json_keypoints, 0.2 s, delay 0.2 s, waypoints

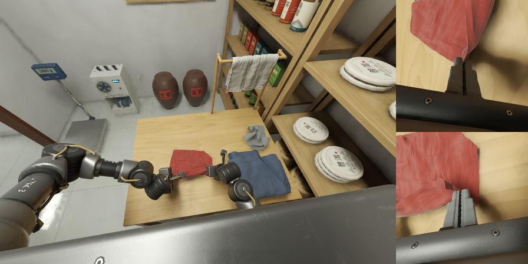R 404 -125 872, 46 19 -87, 2 -98 -21, 2. L 396 88 871, 47 -15 -87, -88 0 -48, 2. Base. Head -9 54. Camera 122 -10 1625, 58 -9 -81, -15 -99 0
{"right": {"points": [349.1, -148.2, 975.8, 403.8, -114.8, 873.8, 404.1, -135.9, 869.3]}, "left": {"points": [339.3, 105.8, 975.2, 386.5, 88.1, 865.8, 405.8, 88.0, 876.3]}, "base": [0.0, 0.0, 0.000], "head": [-0.149, 0.949]}

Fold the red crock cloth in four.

{"right": {"points": [352.6, -149.4, 978.4, 405.8, -115.9, 875.7, 406.1, -135.4, 871.4]}, "left": {"points": [345.2, 104.9, 979.2, 391.7, 87.2, 869.3, 412.5, 87.1, 880.7]}, "head": [-0.151, 0.949]}
